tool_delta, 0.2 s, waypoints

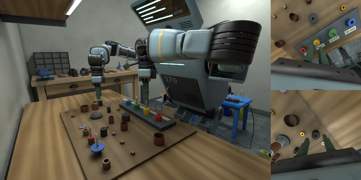R -221 234 779, -1 100 1, -13 -1 99, 46. L 43 181 597, 0 100 0, 17 0 98, 18. Base. Camera 308, -1 25 97, 100 3 0

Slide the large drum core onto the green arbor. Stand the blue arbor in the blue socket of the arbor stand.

R500500500 L513469485500500500502
